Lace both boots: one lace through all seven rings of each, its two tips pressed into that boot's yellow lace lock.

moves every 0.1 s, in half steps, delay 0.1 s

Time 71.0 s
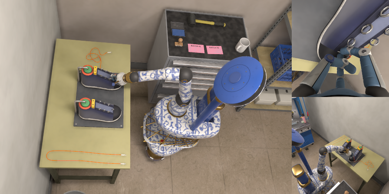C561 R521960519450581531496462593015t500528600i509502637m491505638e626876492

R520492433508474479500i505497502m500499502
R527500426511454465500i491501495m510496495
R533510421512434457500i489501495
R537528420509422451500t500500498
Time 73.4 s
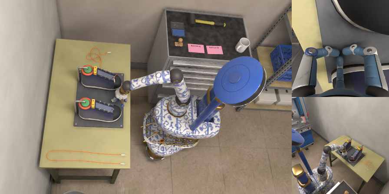C561 R530981493483598508411481540014t500487632i515507633m485507632e612881492

R496476501499500499500i500501500m500501500
R491470502497500494500
R483474505496500490500
R476482509495500488500
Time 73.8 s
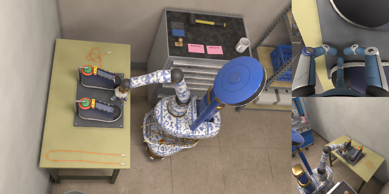C561 R529975493485599507410484541019t500482633i516509633m484509632e613880492

R477490510495500488500
R484496506496500493500
hold
R499500501499500499500
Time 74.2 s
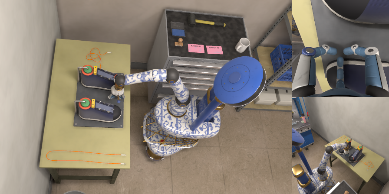C561 R525974495492600504409491541019t500482633i515509633m484509632e606883493

hold
hold
Rt500505504
Rt500511504
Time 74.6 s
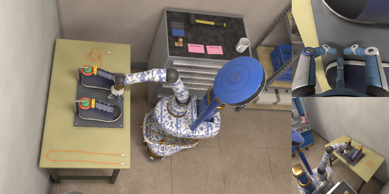C561 R525974495493600503409492541019t500482633i515509633m484509632e606884494

Rt500517496
Rt500522487
Rt500521485
Rt500519483
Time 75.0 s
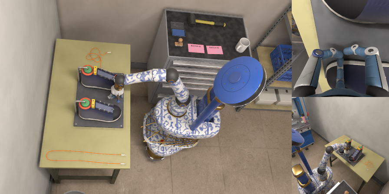C561 R525974495493600503409492541010t500503628i515509633m484509632e606884494

Rt500517482
Rt500515482
Rt500511487
hold
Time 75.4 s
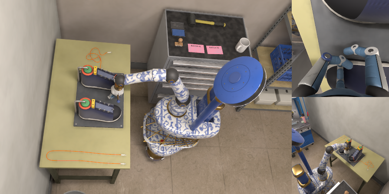C561 R525974495493600503409492541024t500524606i515509633m484509632e606884494

Rt500502497
hold
R500498500t500490512i495497500m506497500
R500488500t500463529i499500500m501500500
R500476500501502501500t500459528i501501500
